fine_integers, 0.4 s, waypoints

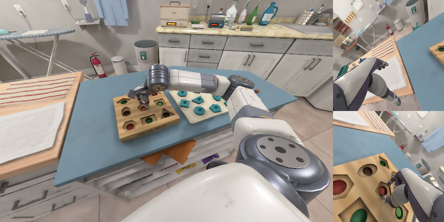R 529 -164 1001, 4 1 -100, 98 21 4, 18, tips 15 24 124, 15 70 125, 7 44 68, -10 40 61, -22 40 55. L 524 219 1253, 0 0 -100, -100 0 0, 96, tips 15 12 123, 21 -106 124, 4 -106 125, -13 -107 122, -28 -104 102. Base. Camera 117 -43 1394, 58 -37 -73, -53 -84 0
52942,-16449,100142,19531,24262,565,1758,1466,2419,12424,1480,6966,12533,687,4388,6823,-994,4029,6064,-2181,3981,5475,52351,21860,125310,22216,-22199,7,9600,1504,1196,12310,2111,-10564,12424,396,-10617,12530,-1256,-10691,12154,-2816,-10437,10222,0,0,0

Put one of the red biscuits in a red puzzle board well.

53210,-16299,100340,19220,23881,1380,1766,1436,2429,12426,1481,6953,12531,589,4387,7372,-993,4064,6492,-2108,3901,5948,52353,21846,125315,22216,-22200,6,9600,1501,1196,12309,2112,-10563,12425,396,-10617,12530,-1257,-10691,12154,-2817,-10436,10223,0,3,-4
